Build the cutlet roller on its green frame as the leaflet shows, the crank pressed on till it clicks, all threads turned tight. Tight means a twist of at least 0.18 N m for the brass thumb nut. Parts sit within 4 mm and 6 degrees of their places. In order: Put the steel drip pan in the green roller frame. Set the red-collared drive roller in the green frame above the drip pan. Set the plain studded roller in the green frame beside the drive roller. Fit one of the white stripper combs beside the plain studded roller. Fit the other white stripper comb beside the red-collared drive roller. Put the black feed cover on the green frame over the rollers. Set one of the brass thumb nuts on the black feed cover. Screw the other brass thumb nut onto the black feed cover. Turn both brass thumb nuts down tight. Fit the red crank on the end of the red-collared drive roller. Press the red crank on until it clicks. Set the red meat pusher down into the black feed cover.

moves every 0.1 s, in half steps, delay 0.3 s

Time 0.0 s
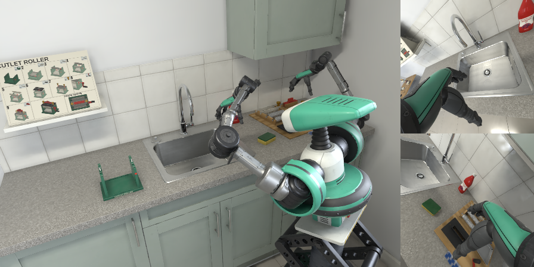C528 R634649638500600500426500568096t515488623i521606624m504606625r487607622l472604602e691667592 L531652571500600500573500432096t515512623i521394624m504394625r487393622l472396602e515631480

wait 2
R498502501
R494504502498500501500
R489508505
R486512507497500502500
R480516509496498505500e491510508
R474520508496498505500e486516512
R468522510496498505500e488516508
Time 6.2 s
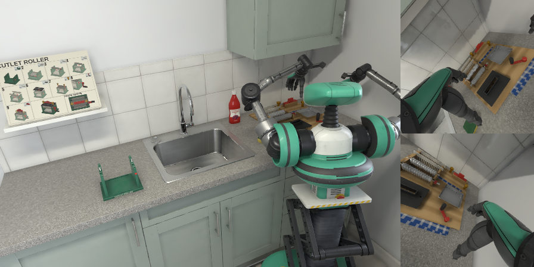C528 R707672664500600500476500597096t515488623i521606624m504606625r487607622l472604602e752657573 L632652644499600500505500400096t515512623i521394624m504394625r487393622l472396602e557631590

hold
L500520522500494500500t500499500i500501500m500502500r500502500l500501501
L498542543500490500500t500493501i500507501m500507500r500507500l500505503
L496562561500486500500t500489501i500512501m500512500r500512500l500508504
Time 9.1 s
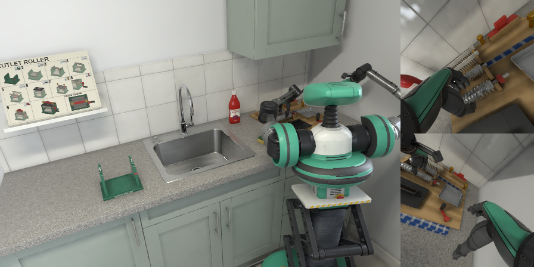C528 R706672664500600500476500597096t515488623i521606624m504606625r487607622l472604602e751657573 L627709692499600501544501410040t515481624i521426625m504426625r488425622l472422609e582662604

L500500500t500496500i500505500m500505500r500505500l500505500
Lt500499500i500501500m499500500r500506500l500505500
Lt501490498i500504499m500501499l500506500
Lt502480494i500509497m500504498r500503499
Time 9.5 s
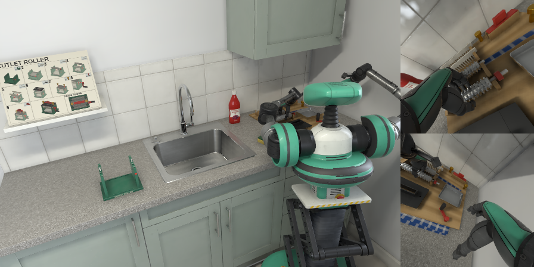C528 R706672664500600500476500597096t515488623i521606624m504606625r487607622l472604602e752657573 L627712692500600501544501410031t515477625i521431626m504431625r488431622l472428609e582663604

Lt502473491i500513496m501507497r500504499
Lt502475492m500506498r500505498
Lt502475492i499514496m500507498l501501500
hold
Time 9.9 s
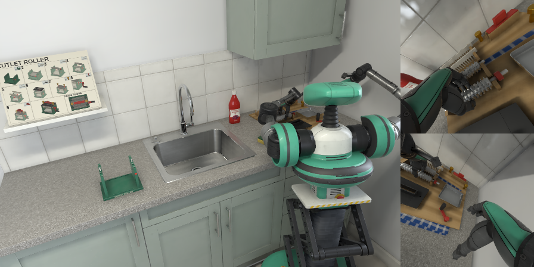C528 R706672664500600500476500597096t515488623i521606624m504606625r487607622l472604602e751657573 L627712692499600501544501410028t515475624i521432625m504432625r487432622l472434609e582663604

hold
Lr501504499
hold
L499496498
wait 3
Rt500499500i500502500
Rt500493497i500508496m500504498r500502499
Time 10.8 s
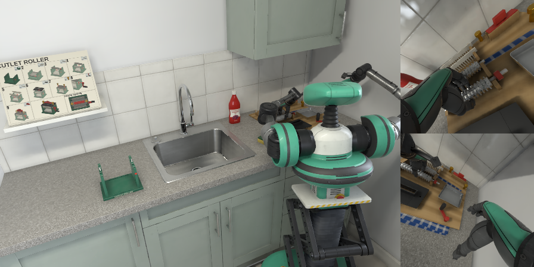C528 R706672664500600500476500597096t515488623i521606624m504606625r487607622l472604602e751657573 L627712692499600501544501410027t515475624i521433625m504432625r488432622l473435609e581663604

Rt500485492i500515492m500513493r500509495l500505497
Rt501480487i500520487m500520487r500517489l499512491
Rt500482486i500519486m500519486r500518487l499515488
Rt499490491i500513489r500512491l498515486
Rt499495494i500506493m500506494r500509492
Rt500499498m500502498l499506493
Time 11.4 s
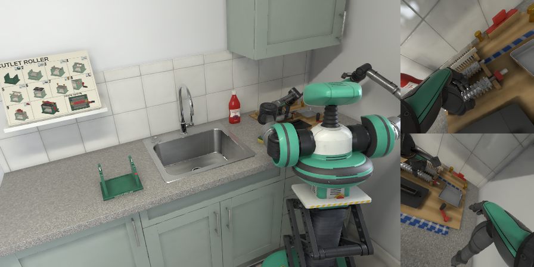C528 R706672664500600500476500597096t516472614i521621616m504622616r487619614l471612597e752657573 L627712692500600501544501410027t515475624i521433625m504432625r488432622l473435609e581663604

Ri500500499r500503497l499503496
R492506510t500504505i500494505m500495505r500495504l501496504 L499482496500502500500
R479518529500498500500i500495505r500495504 L500456490500506500500t501475492
R466530550502494499500t500504504i500494504m500494504r500496504 L503438476500514500500
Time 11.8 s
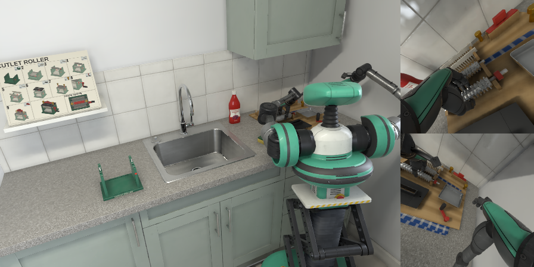C528 R706672664500600500476500597096t515464606i521630607m504630608r487630605l470624585e751657573 L627712692500600501544501410027t515475624i521433625m504432625r488432622l473435609e581663604

R458538563503494501500t500504503i500496503m500496503r500497503 L503436459499526498500
R454544571503494501500t500501500i500498502m500498501 L505438448497534499500
R452544575503494501500t500507503i500496503m500497501 L506440445500538500500e436468488
R450544576503494501500t500501501i500499500m500499500 L508442445500538500500
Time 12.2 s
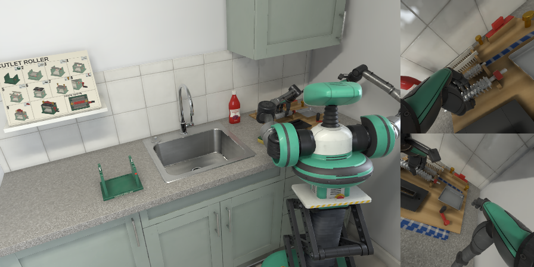C528 R701677672500600500474500596096t515468611i521624612m504625613r487626609l472617592e747658581 L628703689499600501537501407027t515475624i521432625m504432625r488433622l473435609e574658604

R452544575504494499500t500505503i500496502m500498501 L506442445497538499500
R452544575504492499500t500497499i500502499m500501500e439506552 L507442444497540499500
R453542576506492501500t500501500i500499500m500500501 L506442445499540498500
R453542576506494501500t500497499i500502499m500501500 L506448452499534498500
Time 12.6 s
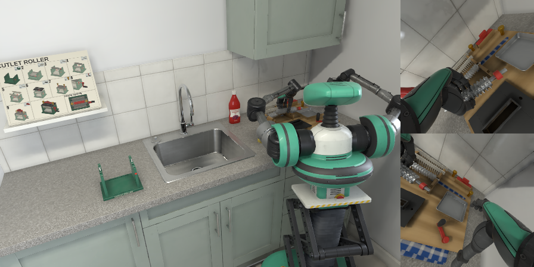C528 R691686687499600500469500595096t515473614i521621614m504622614r487624611l472617593e736659593 L629692678500600501511501401027t515475624i521432625m504432625r488433622l473435609e562653601

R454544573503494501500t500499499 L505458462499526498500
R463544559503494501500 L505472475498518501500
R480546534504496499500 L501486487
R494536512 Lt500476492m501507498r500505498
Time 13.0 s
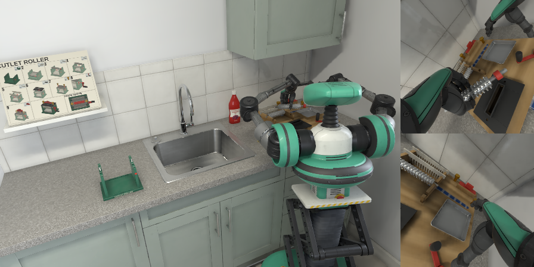C528 R681696703499600502464498593096t515472614i521621614m504622615r487624611l472617593e719662604 L630681667500600500485500401027t515475624i521432625m504432625r488433622l473435609e554651598

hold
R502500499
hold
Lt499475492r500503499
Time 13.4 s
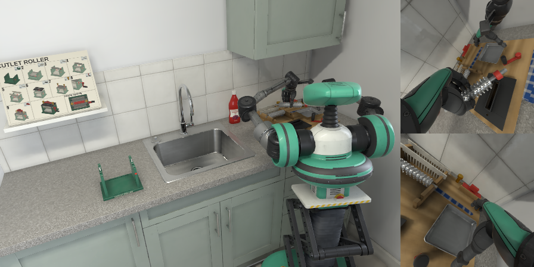C528 R677705709499600503462497592096t515471613i521622614m504623615r487624611l472617592e714665606 L630679665500600500480500402027t515475624i521432625m504432625r488433621l473435609e554650598

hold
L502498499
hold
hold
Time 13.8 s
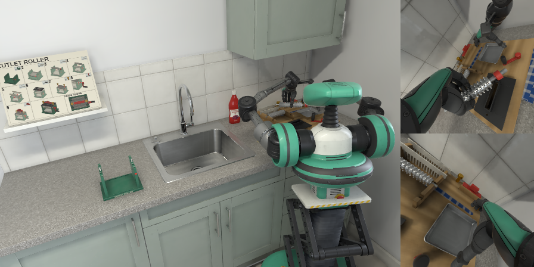C528 R677705709499600503462497592096t515471613i521622614m504623615r487624611l472617592e714665606 L630679665500600500480500402027t515475624i521432625m504432625r487433621l473435609e554650598

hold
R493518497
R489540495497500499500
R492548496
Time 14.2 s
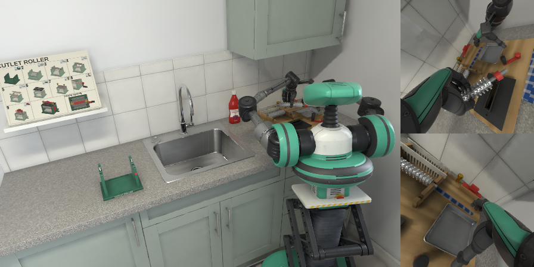C528 R677705709499600503462497592096t515471613i521622614m504623615r487624611l472617592e714665606 L630679665500600500480500402027t515475624i521432625m504432625r487432621l473435609e554650598

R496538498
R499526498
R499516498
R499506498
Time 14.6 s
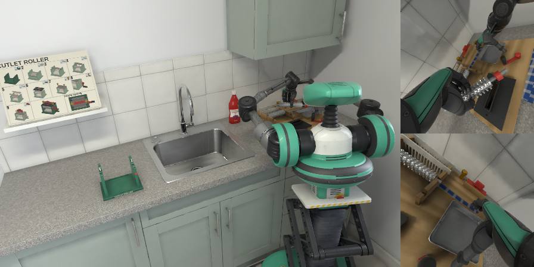C528 R675713709499600502462498592096t515471613i521622614m504623615r487624611l472617592e714669606 L630679665500600500480500402027t515475624i521432625m504432625r487432621l473435609e554650598

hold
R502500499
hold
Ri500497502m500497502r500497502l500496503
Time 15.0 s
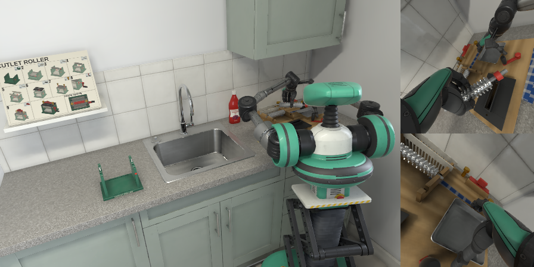C528 R675715709499600502462498592096t515471613i521622614m504623615r487624611l472617592e714670606 L630679665500600500480500402027t515475624i521432625m504432625r487432621l473435609e554650598

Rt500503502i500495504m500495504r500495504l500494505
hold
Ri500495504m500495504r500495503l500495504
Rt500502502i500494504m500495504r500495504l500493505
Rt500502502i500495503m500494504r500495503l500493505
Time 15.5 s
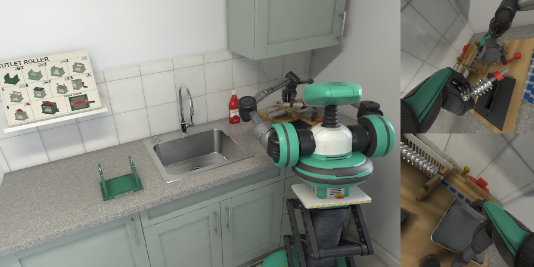C528 R676716709499600502462498592096t515473614i521619616m504619617r487620613l472611598e714670606 L630679665500600500480500402027t515475624i521432625m504432625r487432621l473435609e554650598

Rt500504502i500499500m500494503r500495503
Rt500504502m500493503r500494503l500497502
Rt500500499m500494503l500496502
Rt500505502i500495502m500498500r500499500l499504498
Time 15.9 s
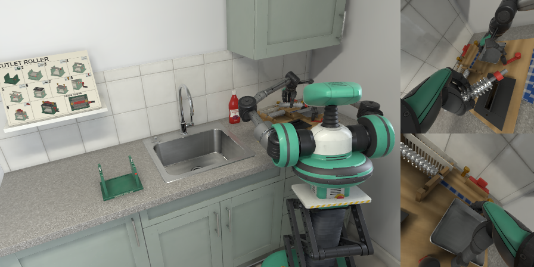C528 R675715709499600502462498592096t515476616i521614620m504613622r488614617l472602604e714670606 L630679665500600500480500402027t515475624i521432625m504432625r487432621l473435609e554650598

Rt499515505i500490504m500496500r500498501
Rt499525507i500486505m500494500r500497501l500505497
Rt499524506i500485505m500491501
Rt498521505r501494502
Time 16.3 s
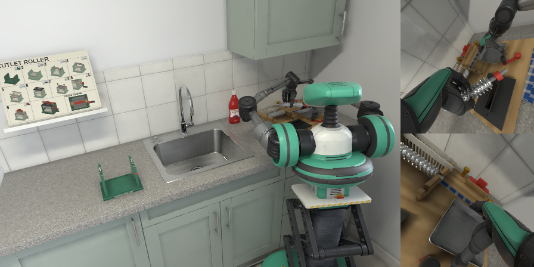C528 R676715709499600502462498592096t516478617i521613620m504611624r487612619l472601604e714670606 L630679665500600500480500402027t515475624i521432625m504432625r487432621l473435609e554650598

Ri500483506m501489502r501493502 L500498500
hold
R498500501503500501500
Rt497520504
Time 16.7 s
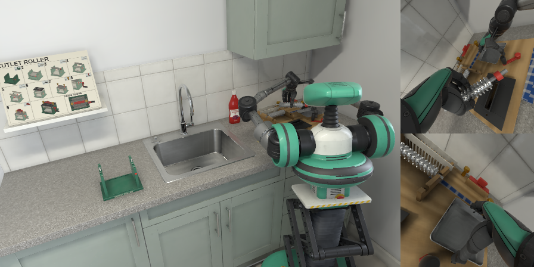C528 R676715709499600501462499592096t516481620i521615619m504612623r488613618l473601604e713670606 L630679665500600500480500402027t515475624i521432625m504432625r487432621l473435609e554650598

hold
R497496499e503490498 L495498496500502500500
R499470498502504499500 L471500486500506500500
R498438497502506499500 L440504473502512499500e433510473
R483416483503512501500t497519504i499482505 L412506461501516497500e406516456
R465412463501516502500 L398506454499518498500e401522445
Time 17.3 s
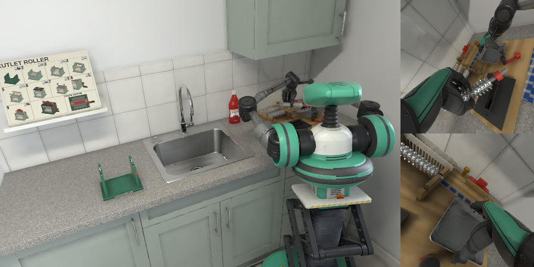C528 R675715709499600502462498592096t516482620i521615619m504612623r488614618l473601604e714668606 L630679665499600500479500402027t515475624i521432625m504432625r487432621l473435609e551651597

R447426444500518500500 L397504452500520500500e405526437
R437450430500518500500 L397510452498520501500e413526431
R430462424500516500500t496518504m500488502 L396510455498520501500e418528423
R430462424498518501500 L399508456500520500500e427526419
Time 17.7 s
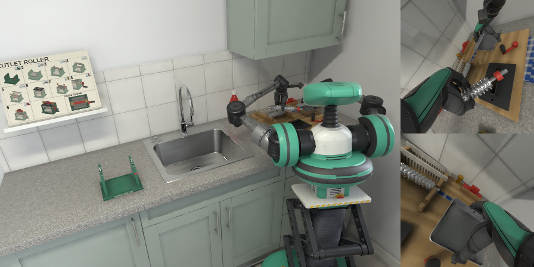C528 R671698704499600503471497596096t516481620i521614619m504612623r488613618l473602604e718660604 L611681657501600500468500405027t515475624i521432625m504432625r487432621l473435609e531655586

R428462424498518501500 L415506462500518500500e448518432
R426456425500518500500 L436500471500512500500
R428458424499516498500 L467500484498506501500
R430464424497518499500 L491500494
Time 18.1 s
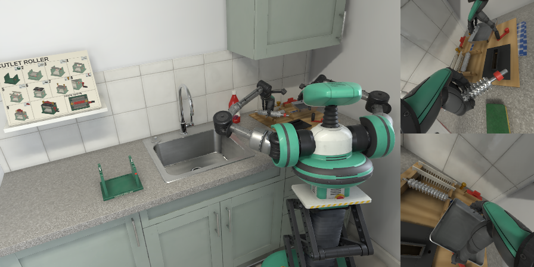C528 R657690689500600503484497599096t516481620i521614619m504612623r488613618l473602604e720654602 L590684648500600501454501411027t514475624i521432625m504432625r487432621l473435609e517661570

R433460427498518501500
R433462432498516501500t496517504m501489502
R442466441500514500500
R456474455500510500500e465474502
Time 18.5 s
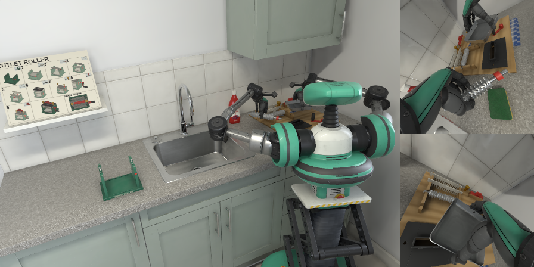C528 R641682673500600504497496600096t516481620i521614619m504612623r488613618l473602603e714647603 L584684645500600500451500413027t514475624i521432625m504432625r487432621l473435609e514661567

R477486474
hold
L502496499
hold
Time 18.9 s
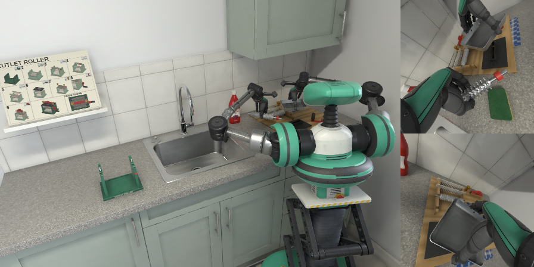C528 R630676662500600504506496600096t515481619i521614620m504612623r488613618l473602603e708643603 L584684645500600500451500413027t514475624i521432625m504432625r487432621l473435609e514662567

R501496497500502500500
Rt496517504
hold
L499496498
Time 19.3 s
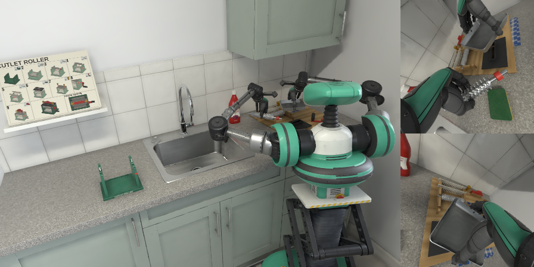C528 R630676662500600504506496600096t515481619i521613620m504612623r488613618l472603603e708643603 L584684645500600500451500413027t514475624i521432625m504432625r487432621l473435609e514661567

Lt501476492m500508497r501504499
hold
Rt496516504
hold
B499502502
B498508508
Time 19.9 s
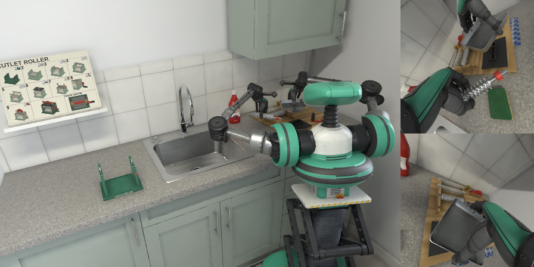C528 R630676662500600504507496600096t515480619i521613620m504611623r488613618l472603603e708643603 L584684645500600500451500413027t515475624i521432625m504432625r488432621l473435609e514662567

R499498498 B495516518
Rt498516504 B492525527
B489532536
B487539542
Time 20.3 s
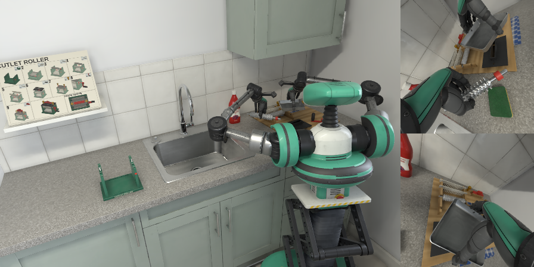C528 R625676661500600503504497600096t514480619i521613620m504611623r488613618l472603603e703643604 L579684643499600500453500412027t515475624i521432625m504432625r488432621l473435609e510661563

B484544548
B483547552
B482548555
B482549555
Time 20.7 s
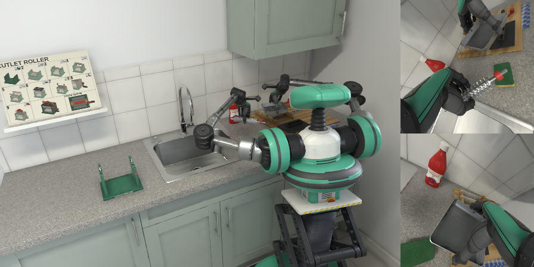C528 R592676652500600503492497600096t514480619i521613620m504611623r488613618l472603603e677643605 L549684629500600500464500407027t515475624i521432625m504432625r488432621l473435609e491661541

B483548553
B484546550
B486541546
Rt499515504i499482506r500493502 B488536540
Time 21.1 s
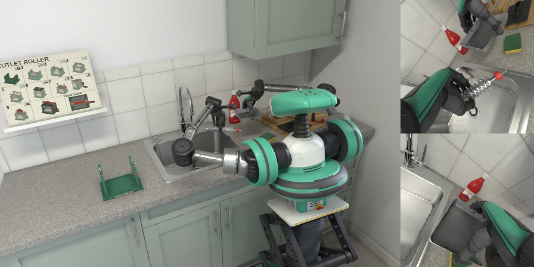C528 R552676634499600504477496597096t514480619i521613620m504611623r488613618l472603603e643643601 L512684604500600500479500402027t515475624i521432625m504432625r488432621l473435609e470662509

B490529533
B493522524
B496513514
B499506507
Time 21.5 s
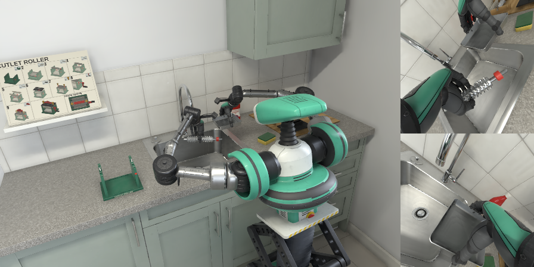C528 R523676617499600504465496594096t516480619i521613620m504611624r488612618l472603603e618643595 L488684582500600500491500400027t515475624i521432625m504432625r488432621l473435609e457662483

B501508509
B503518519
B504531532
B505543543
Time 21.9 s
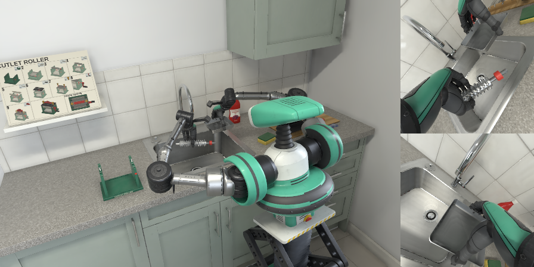C528 R517676612499600503462496592096t516480619i521613620m504611624r488612618l472603603e611643594 L482684577500600500494500400027t515475624i521432625m504432625r488432621l473435609e454662475

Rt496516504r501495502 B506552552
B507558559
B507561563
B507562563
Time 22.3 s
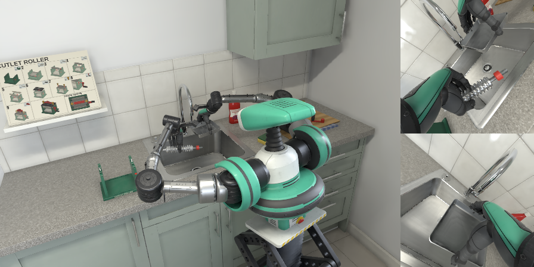C528 R487676597498600503451496587096t516480619i521613620m504611624r488612618l472603603e583643590 L457684558500600500506500400027t515475624i521432625m504432625r488432621l473435609e441661454

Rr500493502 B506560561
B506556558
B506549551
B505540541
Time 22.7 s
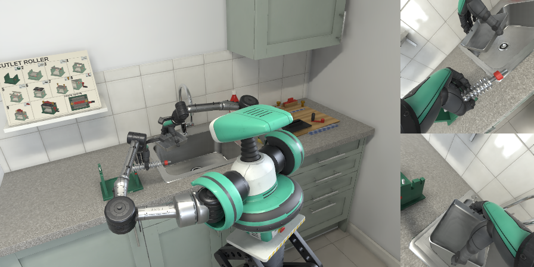C528 R444676567498600503436497577096t516480619i521613620m504611624r488612619l472603603e541643577 L422684523500600500524500403027t515475624i521432625m504432625r488432621l473435609e426662418

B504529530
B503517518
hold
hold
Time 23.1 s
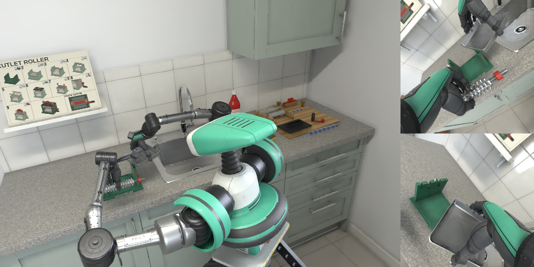C528 R419676541498600503427496568096t516480619i521613620m504611624r488612619l472603603e514643564 L402684494500600500536500407027t515475624i521433625m504432625r488432621l473435609e419662392

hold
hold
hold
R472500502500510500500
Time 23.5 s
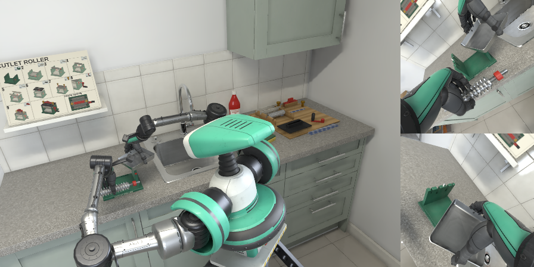C528 R418676540497600502426496568096t516480619i521613620m504611624r488612619l472603603e511643563 L402684493500600500537500407027t515475624i521432625m504432625r488432621l473435609e419662390

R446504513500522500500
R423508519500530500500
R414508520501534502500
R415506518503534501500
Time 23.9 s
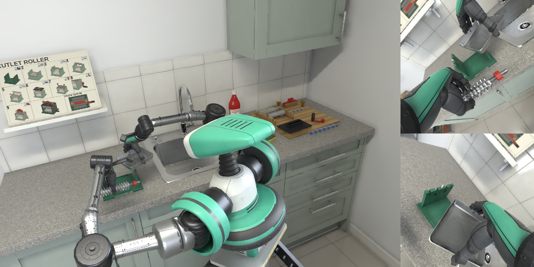C528 R412677541498600502432497573096t516480619i521613620m504611624r488612619l472603603e506643560 L401684493500600500537500407027t515475624i521433625m504432625r488432621l473435609e419661389

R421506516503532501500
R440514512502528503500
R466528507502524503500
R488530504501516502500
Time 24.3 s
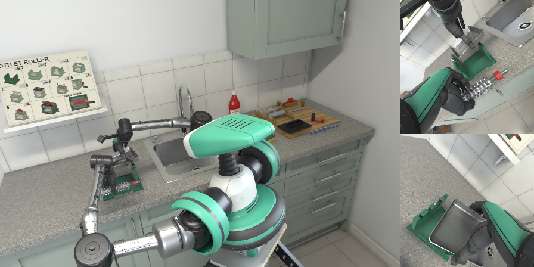C528 R395679545500600503451498587096t516479619i521613620m504611624r488612619l472603603e490646542 L401684493500600500537500407027t515475624i521433625m504432625r488432621l473435609e419661390

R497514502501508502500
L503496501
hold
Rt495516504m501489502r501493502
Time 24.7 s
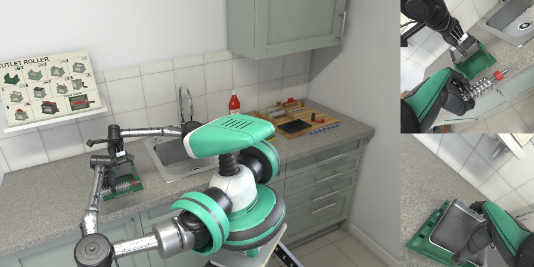C528 R390685546499600503462497592096t516479619i521613620m504611624r488612619l472603603e485650533 L401684493500600500537500407027t515475624i521432625m504432625r488432621l473435609e419662390

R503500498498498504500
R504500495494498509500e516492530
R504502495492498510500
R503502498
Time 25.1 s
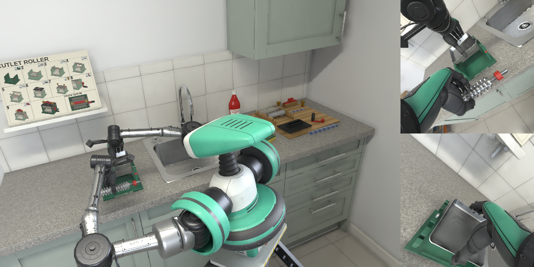C528 R390685546498600503462496592096t515479619i521613620m504610624r488612619l472603603e485650534 L401684493500600500537500407027t515475624i521433625m504432625r488432621l473435609e419661390

R503508498
R503516498
R502534499
R502554499e497534514
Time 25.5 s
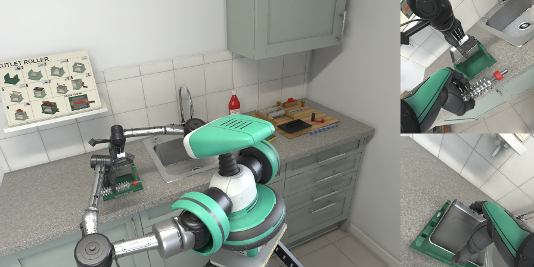C528 R390686545494600500461498592096t515479619i521612620m504610624r488612619l472603603e487649538 L401684493500600500537500407027t515475624i521432625m504432625r488432621l473435609e419662390

R502570499
R502576499
R502576499
R504574499
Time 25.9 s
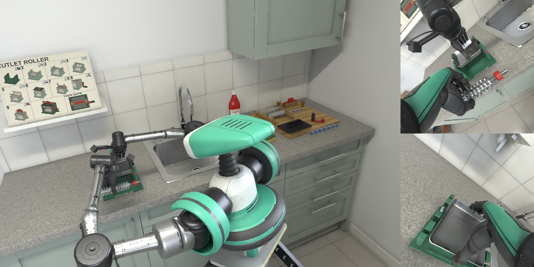C528 R390696545494600500461498592096t515479619i521612620m504610624r488612619l472603603e487655541 L401684493500600500537500407027t515475624i521432625m504432625r488432621l473435609e419662390

R503560498t497516504i499483505
R503538501
R502516499
hold
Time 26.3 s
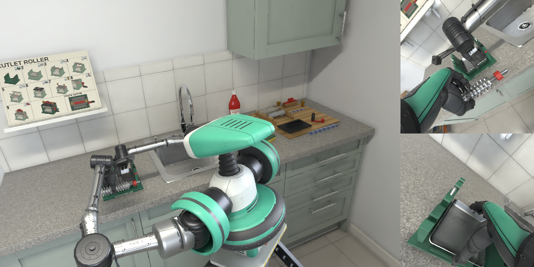C528 R390712545494600500461497592096t515479619i521613620m504610624r488612619l472603603e487663543 L401684493500600500537500407027t515475624i521432625m504432625r488432621l473435609e419662390

hold
hold
Rt497512503i499487504m501492501r500495502
Rt499504501i500496501m500497500r500498501l500501500 L500494500
